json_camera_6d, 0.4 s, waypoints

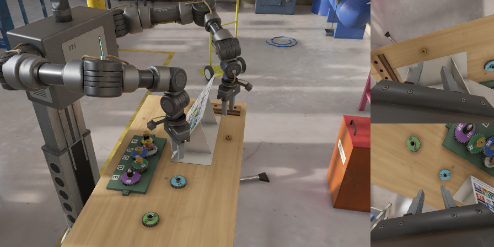R -28 101 1206, 2 83 56, -48 -49 73, 41. L 189 -60 1492, 2 82 57, -63 45 -63, 45. Base. Camera 988, -2 -83 -56
{"right": {"position": [-0.028, 0.101, 1.206], "rotation": [-0.878, 0.287, -0.383, -0.478, -0.485, 0.732], "gripper": 0.041}, "left": {"position": [0.189, -0.060, 1.492], "rotation": [0.775, 0.344, -0.531, -0.632, 0.450, -0.631], "gripper": 0.045}, "base": [0.000, 0.000, 0.000]}

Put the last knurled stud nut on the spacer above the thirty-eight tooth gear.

{"right": {"position": [-0.028, 0.101, 1.207], "rotation": [-0.878, 0.287, -0.383, -0.478, -0.485, 0.732], "gripper": 0.041}, "left": {"position": [0.209, 0.038, 1.607], "rotation": [0.852, 0.279, -0.442, -0.522, 0.496, -0.694], "gripper": 0.045}, "base": [0.000, 0.000, 0.000]}
